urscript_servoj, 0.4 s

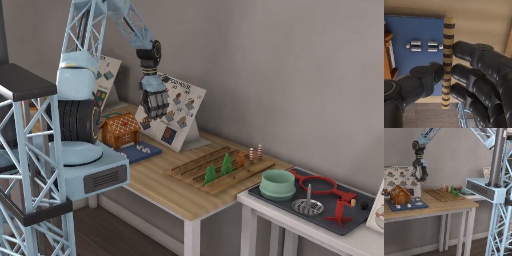R joints -50 40 -18 96 11 48 113, 617 415 188, 0 -7 -100, 10 -99 7, 6, tips 0 -16 175, 30 13 178, 0 13 178, -30 14 178. Torso joints 576. Camera -539 -1314 908, 58 73 -35, 79 -62 1
servoj([-0.8813, 0.6998, -0.3070, 1.6731, 0.1886, 0.8378, 1.9807])
rq_move(245)
set_thumb([0.000, -0.016, 0.175])
set_index([0.030, 0.013, 0.178])
set_middle([0.000, 0.013, 0.178])
set_ring([-0.030, 0.014, 0.178])
set_torso([0.576])

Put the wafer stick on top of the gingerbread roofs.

servoj([-0.9936, 0.7513, -0.3001, 1.5485, 0.2028, 0.9201, 2.1180])
rq_move(255)
set_thumb([0.000, -0.009, 0.172])
set_index([0.030, 0.008, 0.176])
set_middle([0.000, 0.008, 0.176])
set_ring([-0.030, 0.010, 0.176])
